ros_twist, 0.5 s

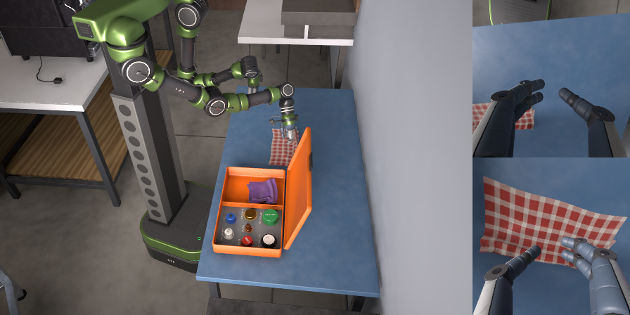R 539 174 52, 0 0 -100, -58 81 0, 31, tips 0 -25 145, 12 24 146, -12 23 146. L 317 325 133, 0 0 -100, -11 99 0, 22, tips 0 20 145, 12 -19 147, -12 -19 147. Base. Camera 927 -1199 1334, -31 64 -70, 92 39 -5

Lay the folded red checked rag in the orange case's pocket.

right_twist: {linear: {x: 0.007, y: 0.001, z: -0.057}, angular: {x: 0.00, y: 0.00, z: 0.08}}
right_gripper: {position: 0.036}
right_thumb: {thumb_x: 0.000, thumb_y: 0.000, thumb_z: 0.000}
right_index: {index_x: 0.000, index_y: 0.000, index_z: 0.000}
right_middle: {middle_x: 0.000, middle_y: 0.000, middle_z: 0.000}
left_twist: {linear: {x: 0.000, y: 0.000, z: 0.000}, angular: {x: 0.00, y: 0.00, z: 0.00}}
left_gripper: {position: 0.022}
left_thumb: {thumb_x: 0.000, thumb_y: 0.000, thumb_z: 0.000}
left_index: {index_x: 0.000, index_y: 0.000, index_z: 0.000}
left_middle: {middle_x: 0.000, middle_y: 0.000, middle_z: 0.000}
cmd_vel: {linear: {x: 0.000, y: 0.000}, angular: {z: 0.000}}
